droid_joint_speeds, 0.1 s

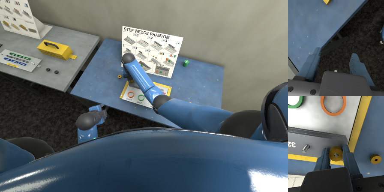R joints -27 30 68 0 -97 -148, 556 26 68, 0 0 -100, 8 100 0, 28. L joints 0 -34 141 0 -79 -83, 329 216 123, 47 0 -88, -88 -13 -47, 61. Torso joints 768. Base. Head -7 66. Camera 90 -7 821, 41 -5 -91, -12 -99 0

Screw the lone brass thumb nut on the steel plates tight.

[-0.02, 0.02, -0.03, -0.04, 0.00, 2.06, 0.84, 0.02, 0.00, 0.00, 0.01, 0.00, -0.02, 0.35, 0.000, 0.000, 0.000, 0.00, 0.00, 0.00]
